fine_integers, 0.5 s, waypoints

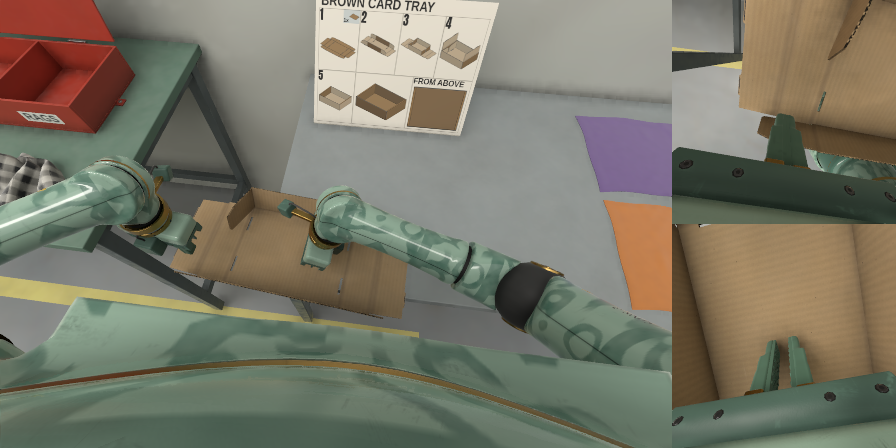R 337 97 797, 0 34 -94, 100 -7 -2, 13. L 294 325 870, 2 0 -100, -12 -99 0, 0. Base. Head 7 63. Camera 111 7 1400, 45 5 -89, 12 -99 0
33709,9681,79731,-21029,-19502,-3483,1271,29359,32520,86986,31334,-1821,308,0,0,0,0,1200,10994

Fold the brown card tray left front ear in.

33713,9476,78532,-21127,-19485,-3322,1285,22786,32734,86486,31297,-1883,210,19,-1,4,-9,1197,10994
